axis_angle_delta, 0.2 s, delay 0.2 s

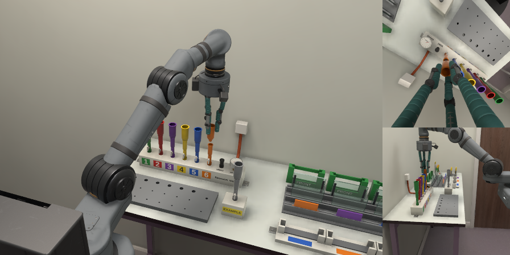R 645 -133 1026, 0 1 -100, -98 21 0, 25. Base. Camera -390 -393 1641, 82 27 -50, 32 -95 2

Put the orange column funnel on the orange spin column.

position: -0.1 -0.2 -0.6; rotation: -0.61 -0.76 -0.22 0.3; gripper: 1.4
base: 0.0 0.0 0.0
